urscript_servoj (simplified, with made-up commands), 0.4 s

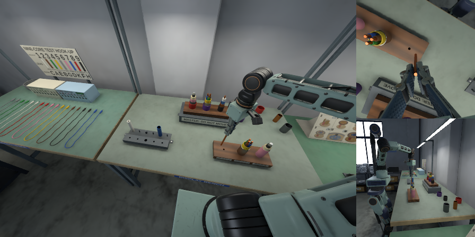R joints 76 59 102 124 -57 81 7, 386 -39 1072, 0 1 -100, -67 74 1, 8. Torso joints 418. Base. Head 10 48. Camera -2 148 1553, 66 12 -74, 17 -98 0
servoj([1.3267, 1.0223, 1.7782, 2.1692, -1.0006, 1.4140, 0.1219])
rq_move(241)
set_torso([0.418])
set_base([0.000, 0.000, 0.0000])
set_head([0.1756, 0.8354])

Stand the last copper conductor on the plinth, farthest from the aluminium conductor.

servoj([1.3779, 1.0326, 1.7741, 2.1528, -1.0148, 1.4342, 0.0568])
rq_move(255)
set_head([0.1783, 0.8343])
